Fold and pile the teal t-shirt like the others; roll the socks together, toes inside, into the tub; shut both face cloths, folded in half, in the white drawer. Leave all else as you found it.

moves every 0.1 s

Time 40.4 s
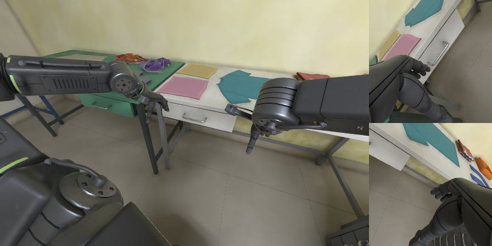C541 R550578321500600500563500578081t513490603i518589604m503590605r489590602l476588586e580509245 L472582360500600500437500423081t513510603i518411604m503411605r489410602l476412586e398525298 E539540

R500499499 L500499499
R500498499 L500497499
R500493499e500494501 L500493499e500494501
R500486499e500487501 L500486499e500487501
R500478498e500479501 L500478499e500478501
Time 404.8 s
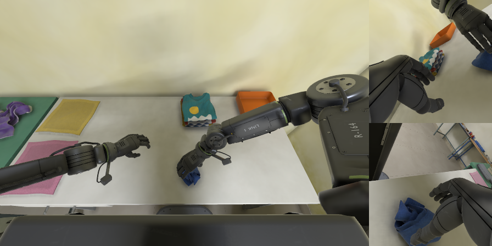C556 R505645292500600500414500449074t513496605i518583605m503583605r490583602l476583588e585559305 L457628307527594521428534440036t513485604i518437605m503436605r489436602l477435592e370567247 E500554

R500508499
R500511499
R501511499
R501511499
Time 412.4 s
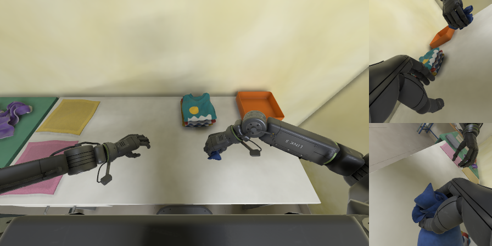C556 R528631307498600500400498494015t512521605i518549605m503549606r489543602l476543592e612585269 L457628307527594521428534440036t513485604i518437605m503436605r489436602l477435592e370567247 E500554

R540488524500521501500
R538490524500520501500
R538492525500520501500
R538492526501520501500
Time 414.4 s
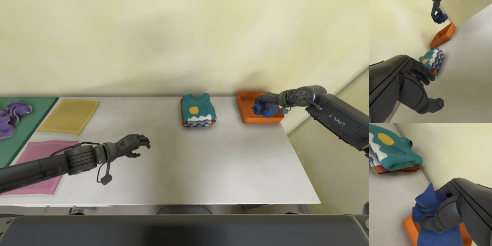C556 R586624358496600506453493588014t512522605i518548606m503549606r489542602l476543592e619575263 L457628307527594521428534440036t513485604i518437605m503436605r489436602l477435592e370567247 E500554

R521503534502519499500t501505499i500496499m500497499l500498500e479534518
R519504534502518499500e469548518
R519506531501518499500e464550519
R518508528500517500500e462543521
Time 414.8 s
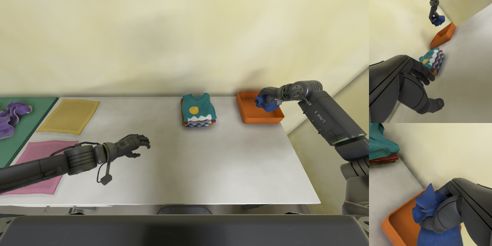C556 R592625370497600508472491596012t511522605i518547606m503548606r489541602l476542592e611587269 L457628307527594521428534440036t513485604i518437605m503436605r489436602l477435592e370567247 E500554

R515508524500516500500e465532521
R512508522500514500500e468523521
R509508520501512499500e472516519
R507508517500510499500e475512518
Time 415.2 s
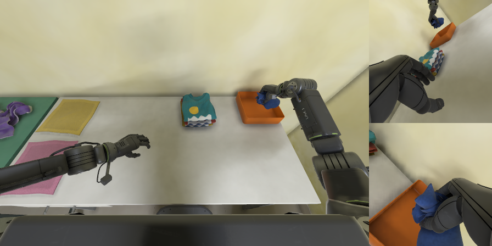C556 R597628377498600508487491599012t511522605i518547606m503548606r489541602l476542592e601595276 L457628307527594521428534440036t513485604i518437605m503436605r489436602l477435592e370567247 E500554

R505509515500508499500e478508516
R504511513500507499500e480507514
R503513511501506499500e483505512
R502515509500506499500e485504510
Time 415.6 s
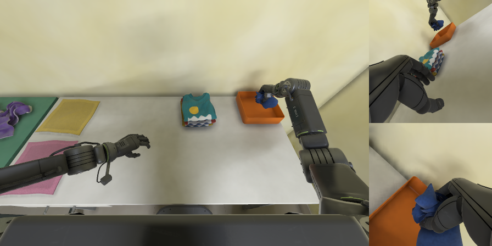C556 R598632382499600508495492600012t511522605i518547606m503548606r489541602l476542592e594598281 L457628307527594521428534440036t513485604i518437605m503436605r489436602l477435592e370567247 E500554

R502515508500505499500
R501516506500504499500
R500513504501503500500
hold
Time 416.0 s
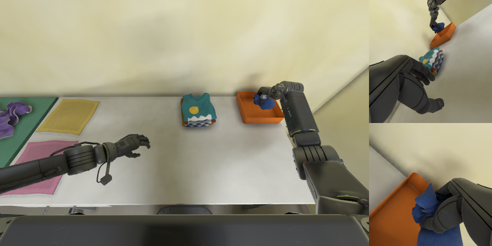C556 R599637384500600508500492600012t511522605i518547606m503548606r489541602l476542592e591598283 L457628307527594521428534440036t513485604i518437605m503436605r489436602l477435592e370567247 E500554

hold
hold
R500499499
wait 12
R500502500
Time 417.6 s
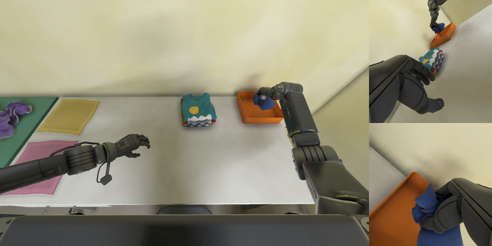C556 R599637384500600509500491600012t511522605i518547606m503548606r489541602l476542592e590599283 L457628307527594521428534440036t513485604i518437605m503436605r489436602l477435592e370567247 E500554

R500505500500499500500
R499509500
R499512500499498500500
R499514499499498500500
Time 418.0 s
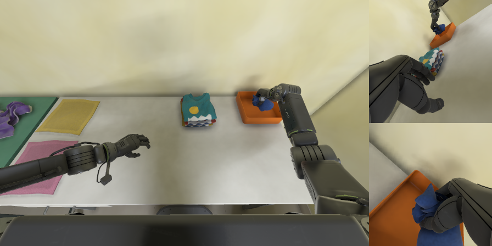C556 R599641384500600508498492600012t511522605i518547606m503548606r489541602l476542592e590599284 L457628307527594521428534440036t513485604i518437605m503436605r489436602l477435592e370567247 E500554

R499515499499498500500
R500516499500498499500r500499500
R499516500499498500500
R499517500499498500500
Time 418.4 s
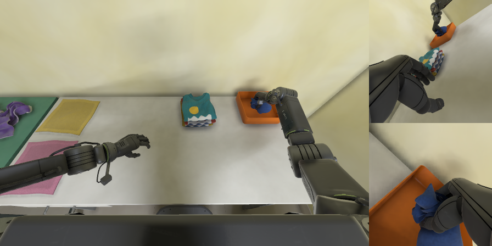C556 R598646385500600507496493600012t511522605i518547606m503548606r489540602l476542592e588599285 L457628307527594521428534440036t513485604i518437605m503436605r489436602l477435592e370567247 E500554

R498516500499498500500
R498516499
R499515499499499500500
R498515498499499500500
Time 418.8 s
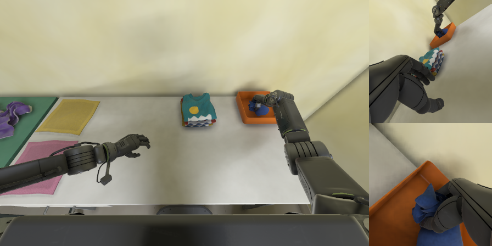C556 R598652385499600506494494600012t511522605i518547606m503548606r489540602l476542592e586598287 L457628307527594521428534440036t513485604i518437605m503436605r489436602l477435592e370567247 E500554

R498514499498499500500
R498513499
R498511499
R498510499499500499500
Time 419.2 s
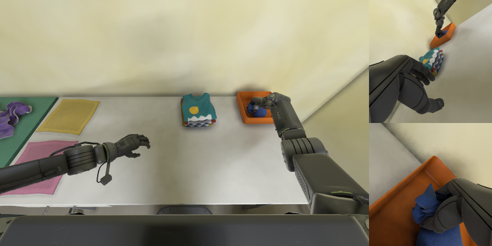C556 R597656385499600504493496600012t511522605i518547606m503548606r489540602l476542592e584597289 L457628307527594521428534440036t513485604i518437605m503436605r489436602l477435592e370567247 E500554

R498508499
R499505499
hold
hold
hold
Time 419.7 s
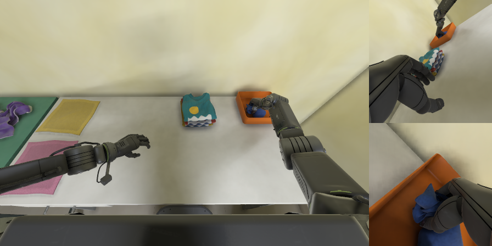C556 R597658385500600504493496600012t511522605i518547606m503547606r489540602l476542592e583597290 L457628307527594521428534440036t513485604i518437605m503436605r489436602l477435592e370567247 E500554

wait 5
R498500499
R496500499t501500500i500504501m500505501r499508501l499507501
R493500499t501491500i500516501m500514501r499518502l498518502
R492500499500501501500t501486500i500521500m500518500r498529501l500529500
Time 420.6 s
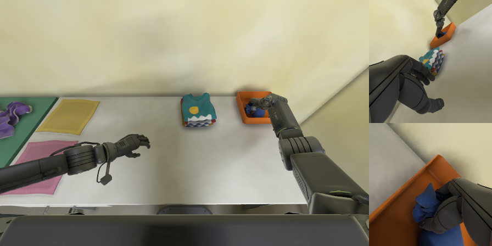C556 R596658385500600504493496600024t512518605i518555607m503555606r488551604l474552594e582597290 L457628307527594521428534440036t513485604i518437605m503436605r489436602l477435592e370567247 E500554

R492500499t501486499i500519499m500519499r500521500
R492499499t501489499i500512499r502511498
R492499498500501500500t501493499r502507498l502506498
R492499498t500498500l501503499
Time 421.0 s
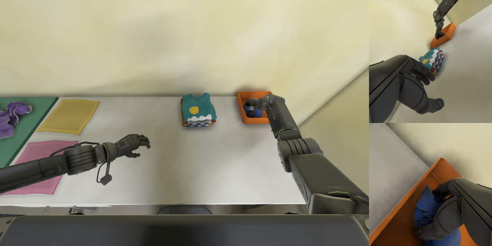C556 R593658385500600504495496600052t513506604i518571606m503571605r489569602l476572592e582599289 L457628307527594521428534440036t513485604i518437605m503436605r489436602l477435592e370567247 E500554

R492500498t500501500
R492499499500501500500
R493499499
R494499499500501500500
